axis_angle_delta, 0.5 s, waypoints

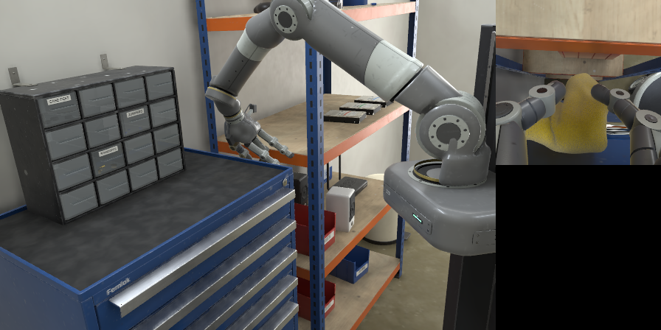R 375 -579 931, -33 -34 -88, -71 71 -1, 30, tips 0 -28 176, 30 126 156, 0 26 178, -30 124 157. Camera 557 785 1406, -11 -93 -34, -99 14 -6

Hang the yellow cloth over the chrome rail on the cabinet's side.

position: 1.5 1.8 5.9; rotation: 0.84 -0.54 0.00 0.7; gripper: 6.0; thumb: 0.0 -1.5 0.0; index: 0.0 -0.1 0.0; middle: 0.0 1.5 0.0; ring: 0.0 0.0 0.0
